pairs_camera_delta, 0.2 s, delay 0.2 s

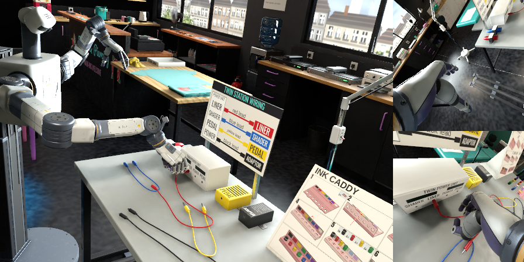R -84 160 1455, -4 83 56, 92 25 -31, 10, tips 17 29 106, 18 65 108, 7 43 74, -10 40 66, -21 39 60. L -423 -335 1906, -11 93 35, -99 -12 2, 96, tips 15 12 123, 21 -106 124, 4 -106 125, -13 -107 122, -28 -104 102. Base. Camera 726, 11 -93 -35

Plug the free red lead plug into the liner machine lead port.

R: position x=-14 y=+8 z=-23 rotation rx=+2.4 ry=-16.8 rz=-6.6 grip=+1 thumb thumb_x=+0 thumb_y=+0 thumb_z=+0 index index_x=+0 index_y=+0 index_z=+0 middle middle_x=+0 middle_y=+1 middle_z=-1 ring ring_x=+0 ring_y=+0 ring_z=+0 little little_x=+0 little_y=+0 little_z=+0 | L: position x=+0 y=+0 z=+0 | base forward=+0 left=+0 turn_left=+0.0
